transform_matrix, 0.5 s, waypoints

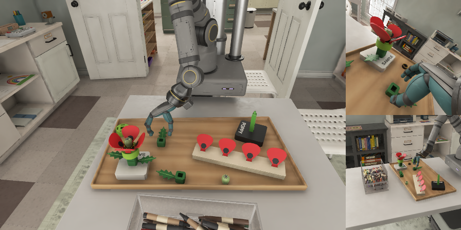R 432 -127 55, 26 1 -97, 3 -100 0, 49, tips 13 8 104, 17 70 105, 3 70 105. Base. Camera 951 7 518, -80 -13 -59, -13 99 -5
matrix: 0.966 0.034 0.255 0.432 0.033 -0.999 0.008 -0.127 0.255 0.001 -0.967 0.055; gripper: 0.049; thumb: 0.013 0.008 0.104; index: 0.017 0.070 0.105; middle: 0.003 0.070 0.105
base: 0.000 0.000 0.000

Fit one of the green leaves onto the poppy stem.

matrix: 0.966 0.034 0.256 0.437 0.033 -0.999 0.008 -0.126 0.256 0.001 -0.967 0.037; gripper: 0.037; thumb: 0.013 0.014 0.104; index: 0.017 0.064 0.105; middle: 0.003 0.064 0.105
